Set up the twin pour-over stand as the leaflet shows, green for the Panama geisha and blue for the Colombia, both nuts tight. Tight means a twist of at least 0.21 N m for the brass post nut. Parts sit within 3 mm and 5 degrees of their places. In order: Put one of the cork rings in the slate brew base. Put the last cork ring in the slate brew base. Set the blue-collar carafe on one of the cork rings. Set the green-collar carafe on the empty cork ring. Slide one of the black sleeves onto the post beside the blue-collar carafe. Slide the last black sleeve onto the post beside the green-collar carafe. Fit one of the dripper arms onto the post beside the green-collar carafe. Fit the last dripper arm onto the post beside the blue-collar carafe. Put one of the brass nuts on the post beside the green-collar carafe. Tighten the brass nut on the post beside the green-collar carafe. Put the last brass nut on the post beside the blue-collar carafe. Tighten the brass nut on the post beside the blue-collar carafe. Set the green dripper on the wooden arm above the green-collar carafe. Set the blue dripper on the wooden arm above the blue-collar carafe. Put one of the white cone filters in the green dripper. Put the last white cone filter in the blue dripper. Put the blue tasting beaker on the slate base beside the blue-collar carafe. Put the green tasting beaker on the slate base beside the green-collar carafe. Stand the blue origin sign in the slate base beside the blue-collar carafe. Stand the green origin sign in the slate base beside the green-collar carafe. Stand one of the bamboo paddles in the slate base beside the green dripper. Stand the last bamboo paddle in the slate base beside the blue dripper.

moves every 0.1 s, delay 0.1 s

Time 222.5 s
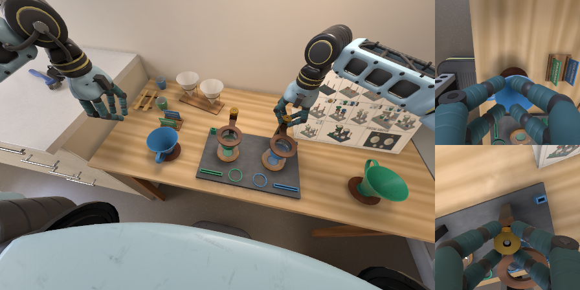C558 R558594337500600500590499457015t519484631i519515631m481519631r481481631e604543277 L430578327502600505520495598003t519510631i519490631m481490631r481510631e378544272 E512557

R501500499500430501500t500499500m500499500r500501500e500501500 L573499493511500492500
R501500500500426501500t500501500i500501500r500503500 L577500493512500491500
R501500500500424500500i500497500m500498500 L578500493512500490500
R500499499500423500500 L578500492511501490500e526485539
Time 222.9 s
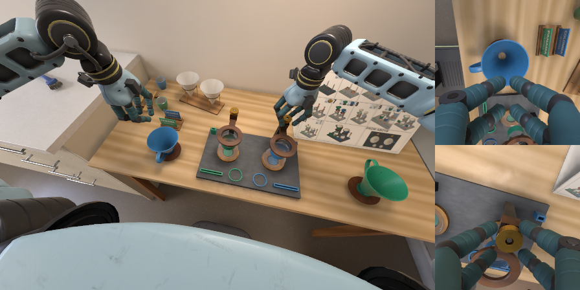C558 R558594338500600500596500528022t519482632i519520632m481520631r481480631e604543277 L452578326509598517519482597003t519510631i519490631m481490631r481510631e383541282 E512557

R500499498500423500500m500498500 L578499492511501490500
R500500498500423500500r500501500e500501500 L577499492512501490500
R501500499500423500500 L578499493512500490500
R501500499500423500500r500501500 L578500492512500490500
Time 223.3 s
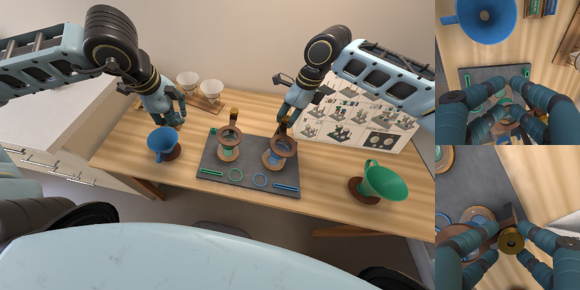C558 R558594337501600500554500584019t519483632i519518632m481518631r481482631e604544277 L473578325517595527517471594003t519510631i519490631m481490631r481510631e391538292 E512557

R501499499500423501500m500499500r500501500e500500500 L578500492512500490500
R500499499500423501500r500501500 L578501492512500490500e561487538
R500499499500423500500 L578503492512501490500e565488533
R500499499500423500500 L576507492512501490500
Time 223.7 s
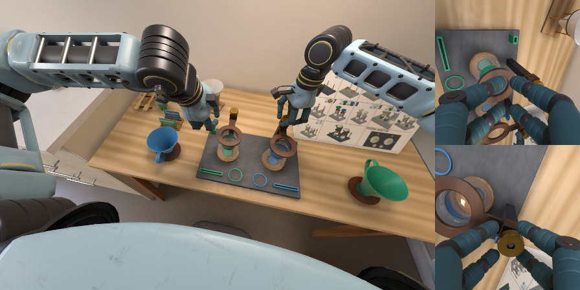C558 R558594337500600500474500597018t519483632i519517632m481517631r481483631e604544276 L497578324525589538514457589003t519510631i519490631m481490631r481510631e407533305 E512557

R500500499500423500500 L571515492512501491500
R500499499500423500500 L564526493513500490500
R499499499500423500500e499501501 L551539494512500491500
R499499498500423500500 L537548495512500491500
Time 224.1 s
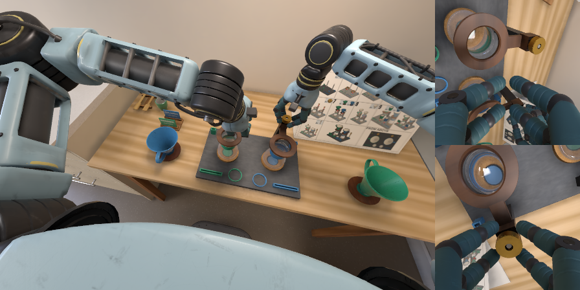C558 R558594337500600500407500537018t519483632i519517632m481517631r481483631e604545276 L521583322534580550509444582003t519510631i519490631m481490631r481510631e431533315 E512557

R499499498500423500500 L525550496510501492500
R499500499500423500500 L518545498508501493500
R499500499500423500500e498500502 L516533500506501495500
R499500499500423500500t500500499 L516522500
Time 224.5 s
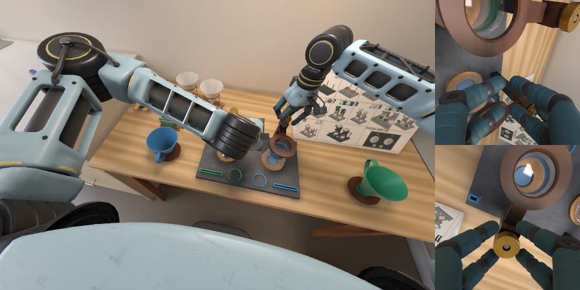C558 R558594337499600500410499457018t519483632i519517632m481517631r481482632e604546277 L530598322539571558505436576003t519510631i519490631m481490631r481510631e440542317 E512557

R499499499500423500500 L514512501
R499499499501423500500 L511507500
R499499499501423500500e498500502 L507503500
R499499499501425500500 L504502499e505500500
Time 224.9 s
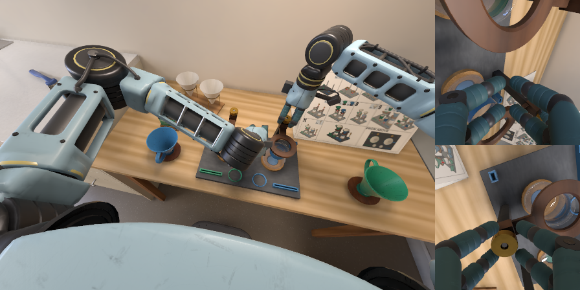C558 R558594337499600499461499408018t519483631i519517632m481517631r481482632e604546277 L534602322541570559504434575003t519510631i519490631m481490631r481510631e443544317 E512557

R499499499500432500500 Le502499500
R499499499500444500500
R499500499500464500500
L500499500
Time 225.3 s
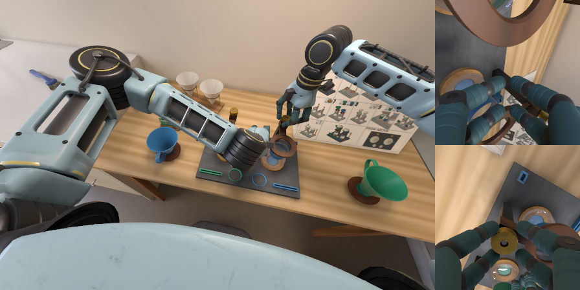C558 R558594337500600499534500406018t519483631i519517632m481517631r481483631e604545277 L536603322541569559504434575003t519510631i519490631m481490631r481510631e445544317 E512557

hold
hold
R499499499500499500500
Rt499501501
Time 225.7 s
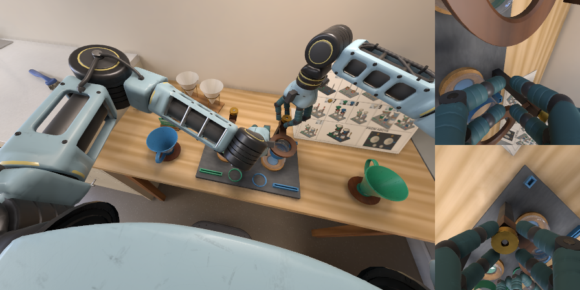C558 R558594337500600499549500413018t519483631i519517632m481517631r481483631e604545277 L536602322541569559504434575003t519510631i519490631m481490631r481510631e445544317 E512557

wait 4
R498499498
Rt500500499
hold
Rt501501499
hold
hold
Rt500501500i500494500m500494500r500506500
hold
Rt499500500i500494500m500494500r500506500
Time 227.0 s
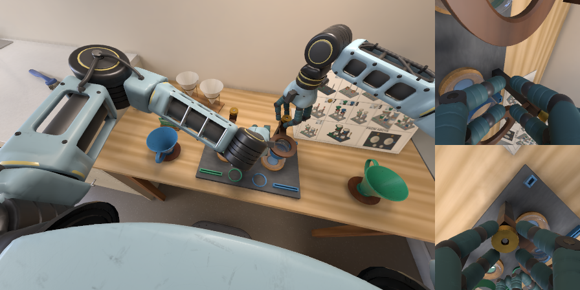C558 R557593337500600499549500413016t519483631i519515632m481515631r481485631e604545277 L536602322541569559504434575003t519510631i519490631m481490631r481510631e445544317 E512557

Rt500502499i500497499m500498499r500502499
Rt500506498i500493497m500494497r500506497
Rt500505498i500495497m500496497r500504497
R499499499500503500500t500505498m500496498r500504498
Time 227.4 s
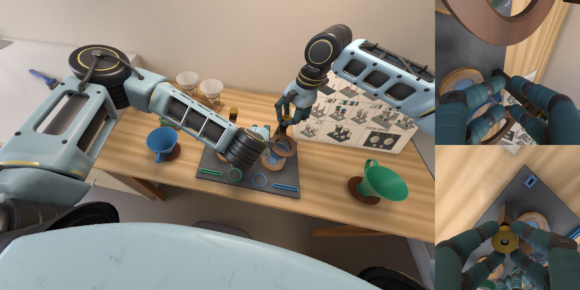C558 R557593337500600499549500413011t519484631i519511631m481509630r481490630e604545277 L536602322541569559504434575003t519510631i519490631m481490631r481510631e445544317 E512557

R499499499500511500500
R499499499500523500500i500495498
R499499498500542499500t500505499i500494498m500498500r500502500
R499499498500558499500t500506499i500493498m500496499r500503499e498498502
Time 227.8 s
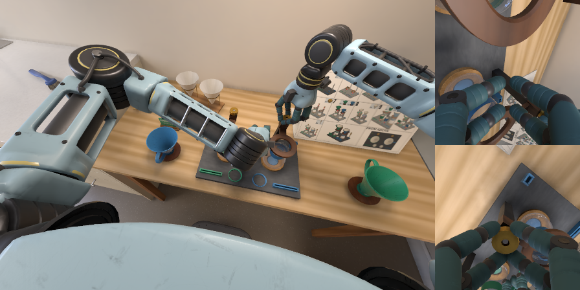C558 R557594337499600499531500405009t519485630i519510630m481507629r481492629e604546277 L536602322541569559504434575003t519510631i519490631m481490631r481510631e445544317 E512557

R499499498500570499500i500493497r500504498
R499499498500575500500t500507497i500493497m500495497r500506497
R499500498500577500500t499508497i500492497m500494497r500507497
R500499498500577500500t499509497r500508497e499499501
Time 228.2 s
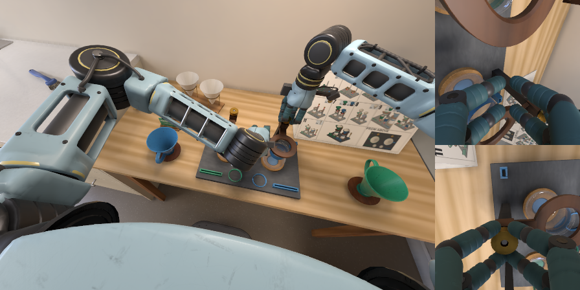C558 R557594337500600500466500406006t519486631i519508630m481506628r481492629e604545277 L536603322541569559504434575003t519510631i519490631m481490631r481510631e445544317 E512557

R500499497500577500500t499508497
R500499497500577499500i500495497 L499499498
R500499496500577500500r500508496e499498501
R500499496500577500500e499499501
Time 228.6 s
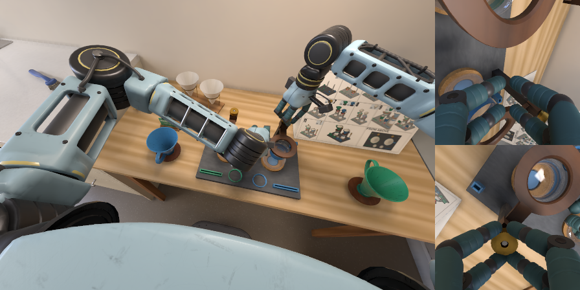C558 R557594337500600500408500461004t519487630i519507629m481505628r481493629e604545276 L536603322541570559504434575003t519510631i519490631m481490631r481510631e445544316 E512557

R500499496500577500500e499498501
R500499495500578500500e498498502
R499499494499578500500i500493498m500493497r500508496e498498502
R499499494500577500500e498499502
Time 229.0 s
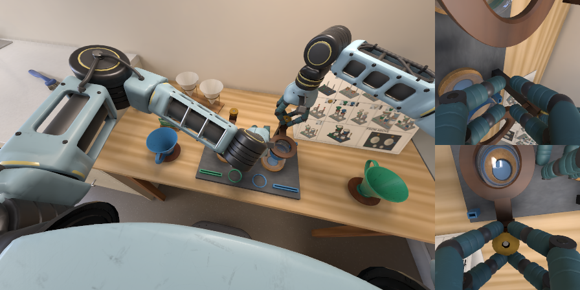C558 R557594338500600501409500541004t519489630i519508629m481506629r481494629e604545276 L536603322541570559504434575003t519510631i519490631m481490631r481510631e445544316 E512557

R498499494500577500500e498499502
R497499494500577500500i500490497e498500502
R497499495500577500500e498500502
R497499495500577500500e498500502
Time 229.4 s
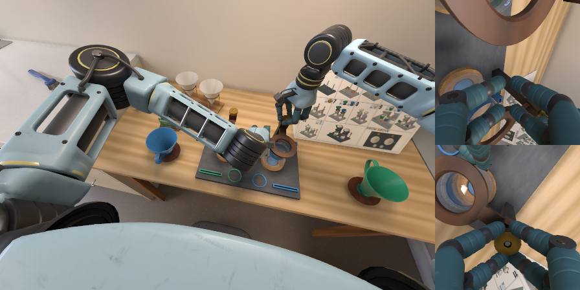C558 R557594337500600501469500595004t519490629i519509631m481507629r481495628e603544276 L536603322541570559504434575003t519510631i519490631m481490631r481510631e444544316 E512557

R497499495500577500500e498499502
R497499496500577500500e499498500
R497499496500577500500
R497500496500577500500t500503499i500489495r500505498
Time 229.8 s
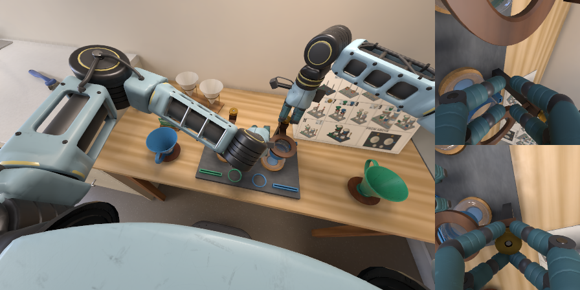C558 R557594337500600500548500587004t519490629i519510631m481507629r481496628e604543276 L536602322541570559504434575003t519510631i519490631m481490631r481510631e445544316 E512557

R497499496500577500500
R497500497500577500500
R497500497499577500500e497498503
R497500497499575500500
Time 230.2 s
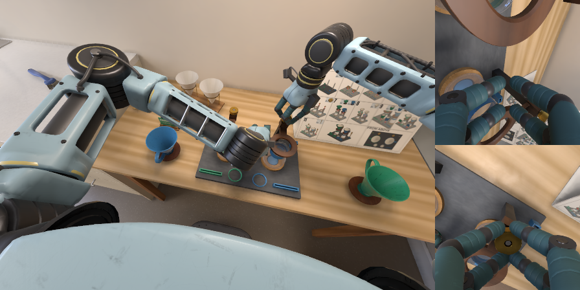C558 R557593337500600500597500524004t519490629i519510631m481507629r481495628e604543276 L536602322541570559504434575003t519510631i519490631m481490631r481510631e444544316 E512557

R497500496500568500500
R498500496500556500500
R498499496500536500500
hold
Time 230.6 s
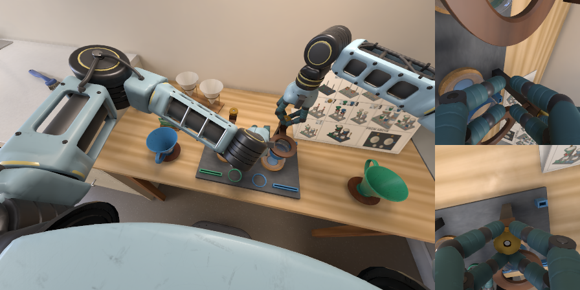C558 R557594337500600500589500455004t519489629i519509630m481507629r481495629e604543276 L536603322541569559504434575003t519510631i519490631m481490631r481510631e445544316 E512557

hold
R497500497
hold
hold
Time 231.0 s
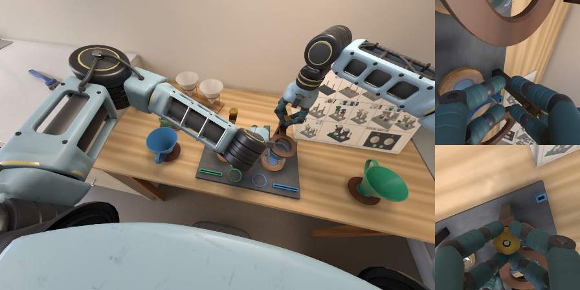C558 R557594337500600500584500446004t519489630i519509630m481506629r481494629e604543276 L536603322541569559504434575003t519510631i519490631m481490631r481510631e445544316 E512557

R499499498500500500500
hold
hold
hold
R499499499500500500500
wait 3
Rm500493496r500505497
Rt499504499r500506497
Rm500494496r500505497
Rm500494497r500506497
Rr500505497
R498499498t500502499i500496498m500498499r500502499
R497500497t500499500i500501500m500502500r500498500
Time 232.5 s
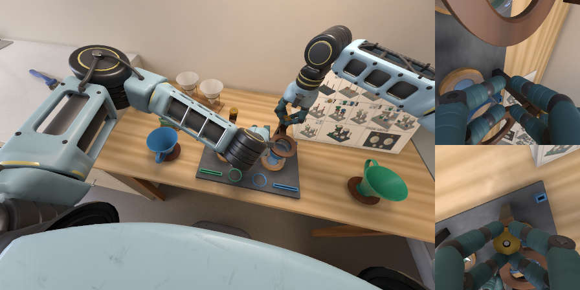C558 R558594338500600500584500445004t519489630i519508630m481507629r481494628e604543277 L536603322541569559504434575003t519510631i519490631m481490631r481510631e445544317 E512557

R497500497499494500500t500497500i500502500m500504500r500495500
R497500497499485500500t500496500i500503500m500505500r500494500
R497499497499468500500r500496501
R498499498500450500500m500502500
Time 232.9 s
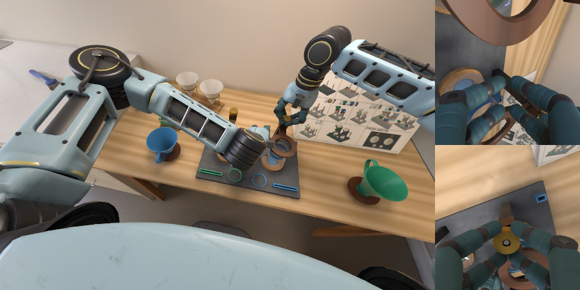C558 R557594338500600500586500449010t519486630i519512631m481510629r481491628e604544277 L536603322541569559504434575003t519510631i519490631m481490631r481510631e445544317 E512557

R498499498500436500500
R498500499500428500500e498500502
R498500499500424500500i500496498m500499500
R498500499500423500500i500495498r500501500
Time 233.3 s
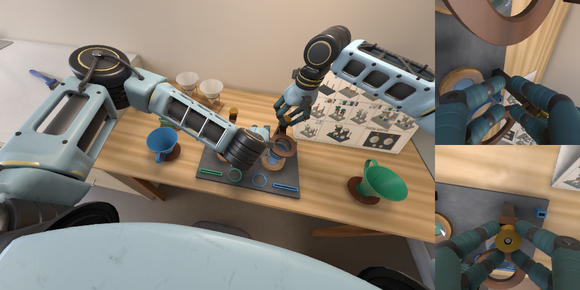C558 R557594337500600499600500505016t519484630i519516632m481512629r481489629e603544277 L536603322541569559504434575003t519510631i519490631m481490631r481510631e445544317 E512557

R498500499500422500500t500502500i500493498
R499499499500422500500i500493498m500499500e499501501
R499499499500423500500
R499499499500423500500i500494498
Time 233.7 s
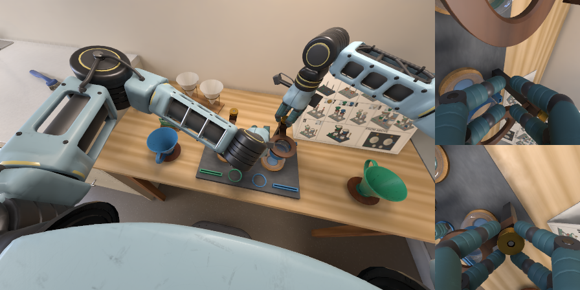C558 R557595337501600500564500577013t519486630i519515631m481511629r481490629e604545277 L536603322541569559504434575003t519510631i519490631m481490631r481510631e445545317 E512557

R498499499500423500500i500494498
R498499498500423500500m500499500e499500501
R498499498500423500500i500495498
R497499498500423500500
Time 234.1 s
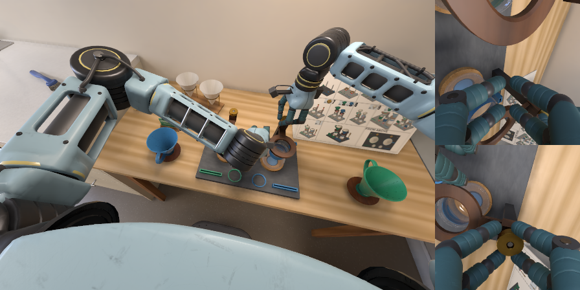C558 R557595337500600500487500599009t519486630i519511630m481512629r481490629e604546277 L536603322541570559504434575003t519510631i519490631m481490631r481510631e445545317 E512557

R497500498500422500500i500497499m500497499
R497500498499422500500i500499499e499501500
R497500497499422500500i500501500
R497499497499423500500m500497499r500501499
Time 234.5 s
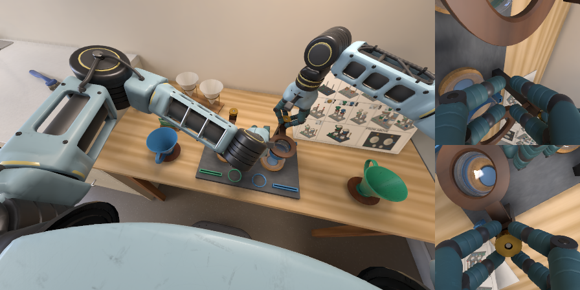C558 R557594337500600501418499557006t519486630i519508629m481511629r481489629e604546276 L536603322541570559504434575003t519510631i519490631m481490631r481510631e445544317 E512557

R498499497500423500500i500503501r500502499e499499501
R498500497500423500500i500503502
R499500497500423500500
R499500497500423500500i500502501r500504498
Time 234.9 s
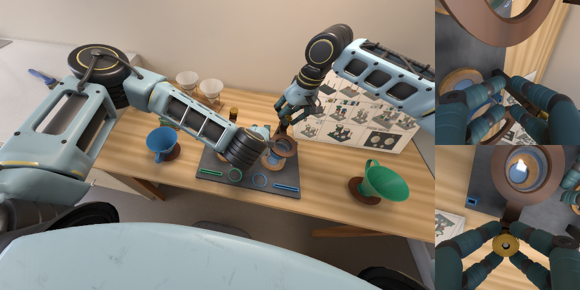C558 R557594337499600500402499478008t519486630i519510629m481509629r481488630e604545276 L536602322541569559504434575003t519510631i519490631m481490631r481510631e445544316 E512557

R499500497500423500500r500505498
R499500498500423500500m500501500r500506498e498500502
R499499498500423500500
R499499498501423500500r500506498
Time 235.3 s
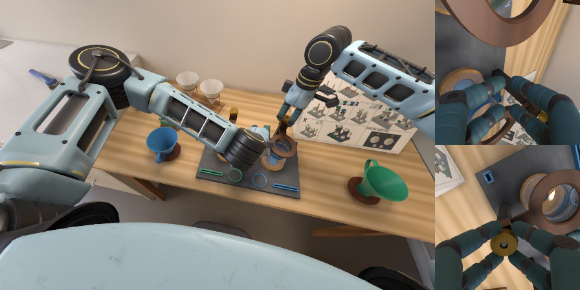C558 R557594337499600500450499414010t519486630i519512630m481509628r481488629e604546277 L536603322541569559504434575003t519510631i519490631m481490631r481510631e445544317 E512557

R499499498501429500500m500501501
R499500499501438500500r500505498
R499500499500455500500
Rt499501500
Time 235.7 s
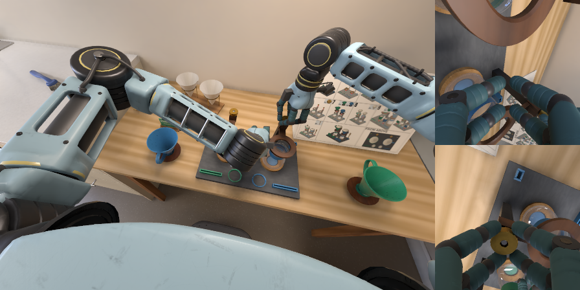C558 R557595337499600500525500403011t520486630i519512630m481510629r481491628e604547277 L536603322541569559504434575003t519510631i519490631m481490631r481510631e445545317 E512557

R498499498500488500500r500502499
hold
Rr500501500
Rr500501500
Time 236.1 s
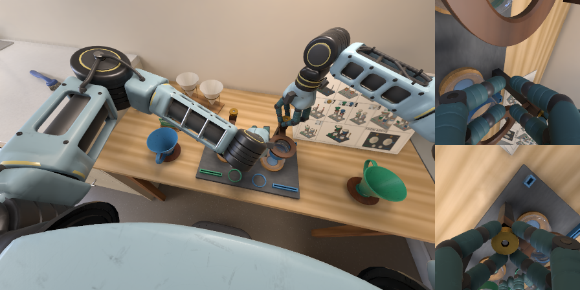C558 R557595337500600499546500411010t519486630i519513630m481510629r481493628e604547277 L536603322541569559504434575003t519510631i519490631m481490631r481510631e445545317 E512557

Rt499499500i500501500m500502501r500497502
Rt499503501m500499502r500498503
Ri500501501
R498500499
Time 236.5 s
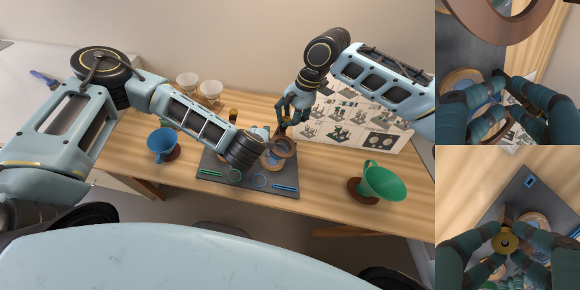C558 R557595337500600500547500411011t519486631i519513631m481510631r481491630e604547277 L536603322541569559504434575003t519510631i519490631m481490631r481510631e445545317 E512557

Rt499502499i500498500m500498499r500501500
Rt499506497i500491497m500493497r500507497
Rt500509496i500486495m500488495r500512495
R498500498500506500500t500510497i500486495m500488495r500512495
R498499497500515500500e499497501 Le499500500
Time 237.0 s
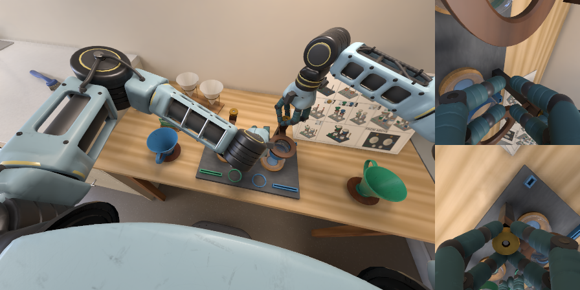C558 R557595338500600500547500412005t519488630i519510630m481506630r481493630e604547277 L536603322541569559504434575003t519510631i519490631m481490631r481510631e445545317 E512557

R497499497500532500500i500491496
R497499498500550500500m500492496
R497499498500565500500t499505498i500493497m500494497r500508496
R498499498500573500500t499504498i500495498m500495498r500507497e498498502
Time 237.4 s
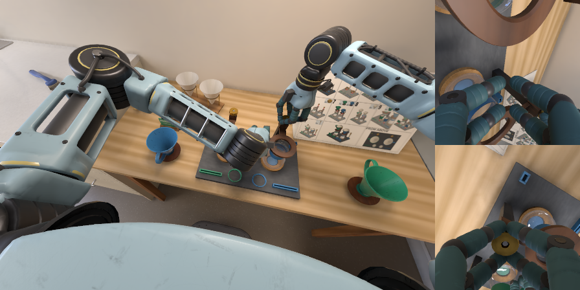C558 R557594337499600500523500403000t520491630i519507629m481505629r481493630e604546276 L536603322541570559504434575003t519510631i519490631m481490631r481510631e445544317 E512557

R498499498500577500500t499503499i500496499m500496499r500505498
R498499498499578500500i500497499m500497499r500505498
R499499498499578500500t499503499i500498499m500497499
R499499498499578500500m500498499r500504498e498498502
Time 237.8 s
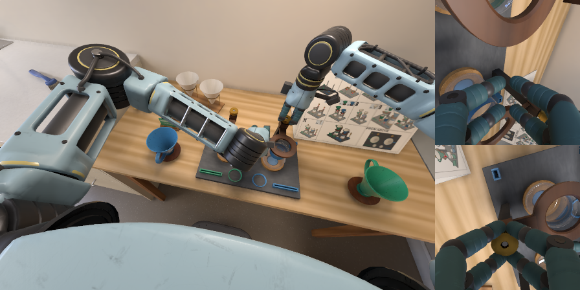C558 R557594337499600500439500421000t519490631i519506630m481505630r481492630e604546276 L536603322541569559504434575003t519510631i519490631m481490631r481510631e445544317 E512557

R499499497499579500500t499503499i500499499m500499499
R500499497500579500500r500503499
R500499496500579500500t500502499i500500499
R500499496500578500500i500499500e498498502
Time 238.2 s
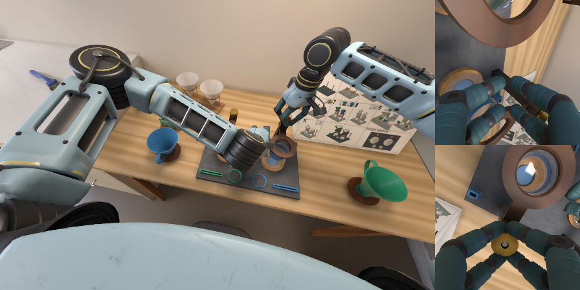C558 R557595338499600500402499481000t519490631i519507629m481506630r481492630e604546276 L536603322541569559504434575003t519510631i519490631m481490631r481510631e445544316 E512557

R499499495499578500500t500502499r500504499e498497502
R499499495499578500500t500503499i500497499m500496498r500505498e498498502
R498499495499579500500i500496498m500495498e499499500
R498499495500579500500i500496498e498500502
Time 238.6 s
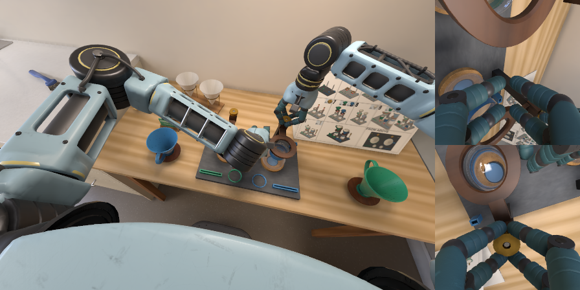C558 R557595337500600501419499559000t519492630i519508630m481507630r481494630e604545276 L536603322541570559504434575003t519510631i519490631m481490631r481510631e445544316 E512557

R497499495500579500500i500497499m500495499r500503499e498501502
R497499496500578500500t499500500i500497499m500496499r500501499e498499502
R497499496500578500500i500498500m500497499e498499502
R497499497500578500500t500499500r500499500e497499503
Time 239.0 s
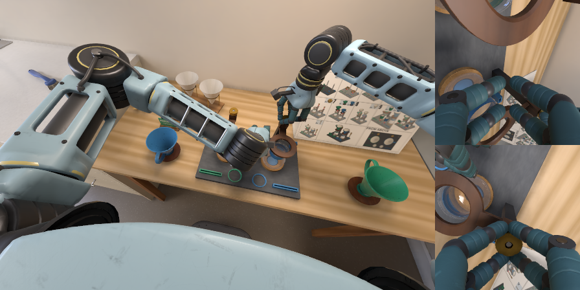C558 R557594337500600501489500599000t519493630i519509630m481509631r481495630e604545276 L536603322541570559504434575003t519510631i519490631m481490631r481510631e445544316 E512557

R498499497500579500500t500499501i500499500m500497499r500498501
R498500498500579500500m500497499
R499500498500579500500i500497499e498499502
R499500498500578500500i500497499
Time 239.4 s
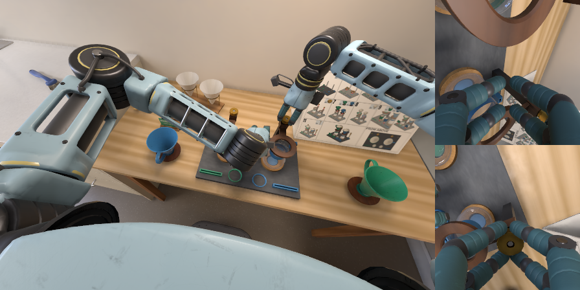C558 R557594337500600500565500576002t519492630i519510631m481510631r481494630e604545277 L536603322541569559504434575003t519510631i519490631m481490631r481510631e445544317 E512557

R499500497500578500500i500498499r500499500
R499500497500578500500t500499500m500498499r500499500
R500500496500573500500r500498500e499499501
R499500496500563500500e499498501
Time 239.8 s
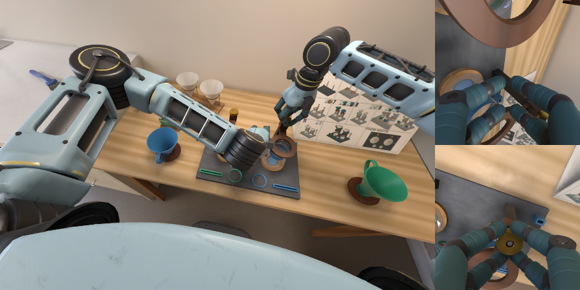C558 R557595338500600500600500504003t519492631i519510631m481510631r481493630e604545276 L536603322541569559504434575003t519510631i519490631m481490631r481510631e445544316 E512557

R499499496500546500500i500499500e498497502
R498499496500528500500t500501499i500498499m500498499r500501499
Rt500503499i500496499m500496499r500504499
Ri500495498m500496498
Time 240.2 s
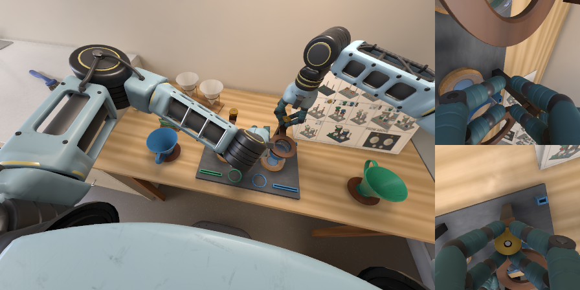C558 R557595337500600500587500450003t519490631i519509631m481508631r481492630e604544276 L536603322541570559504434575003t519510631i519490631m481490631r481510631e445544316 E512557

Rt499505498i500493497m500494497r500506498
hold
R498499498500500500500t499503499i500496498m500497499r500504499
hold
hold
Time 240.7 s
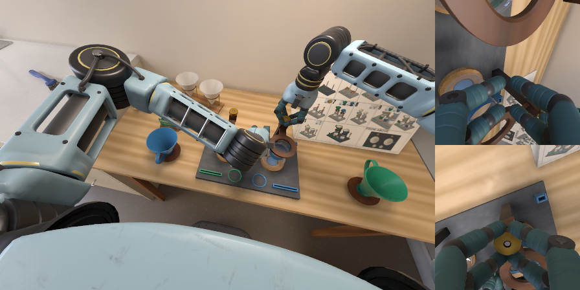C558 R557594338500600500584500446001t519491630i519508630m481507630r481493630e604544276 L536603322541570559504434575003t519510631i519490631m481490631r481510631e445544316 E512557

hold
hold
R499499499500500500500
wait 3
R499499499500500500500
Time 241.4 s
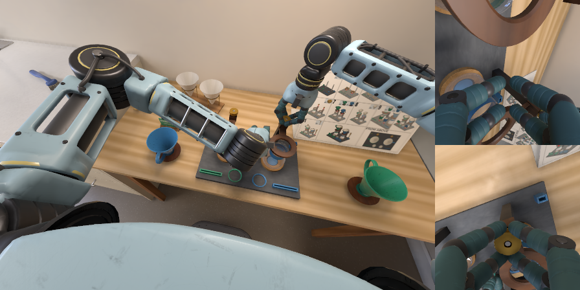C558 R557594338499600500585501447001t519492630i519509630m481507630r481493630e604544277 L536603322541569559504434575003t519510631i519490631m481490631r481510631e445544317 E512557

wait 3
R498499497500501499500r500503498
R498499496t500500499i500498499m500500499r500500499
R498499495499493499500t500495500i500504500m500505500r500494500
R498499496499481499500t500492501i500507501m500509501r500491501
R498499496500462500500i500508501m500510501r500490501
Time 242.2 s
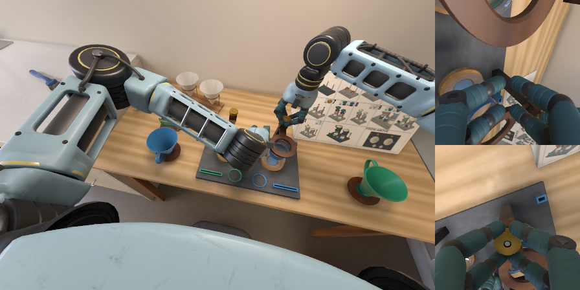C558 R557595338500600500586500449005t519489630i519510630m481509630r481491630e603544276 L536603322541570559504434575003t519510631i519490631m481490631r481510631e445544316 E512557

R497499497500444500500t499494501i500507501m500507501r500493501
R498500498500432500500t499496500i500505500m500503500r500497500e499502501
R499500499500426500500t500499500i500503500
R500500500500424500500
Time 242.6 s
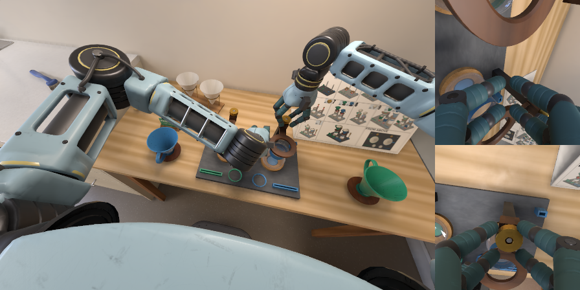C558 R557595337501600500600499504021t518482631i519519631m481517631r481483631e604545277 L536603322541569559504434575003t519510631i519490631m481490631r481510631e445544317 E512557

R500499499500423500500e500500500
R499499499500423500500i500498499
R499499498500423500500t500501500
R499500499500423500500i500497500
